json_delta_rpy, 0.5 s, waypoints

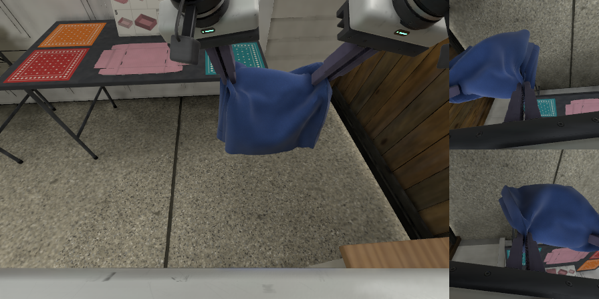R 492 -197 1115, 43 18 -88, -1 98 20, 6. L 498 -8 1115, 42 -20 -88, 7 98 -19, 4. Base. Head 0 55. Camera 144 0 1352, 58 0 -82, 0 -100 0

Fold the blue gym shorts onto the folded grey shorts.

{"right": {"position": {"x": -1.1, "y": 0.3, "z": 0.7}, "rotation": {"roll": -0.1, "pitch": -0.2, "yaw": 0.1}, "grip": 0.03}, "left": {"position": {"x": -1.1, "y": 0.4, "z": 1.6}, "rotation": {"roll": 0.0, "pitch": -0.1, "yaw": 0.1}, "grip": 0.02}, "base": {"forward": -0.6, "left": 0.0, "turn_left": -3.5}}
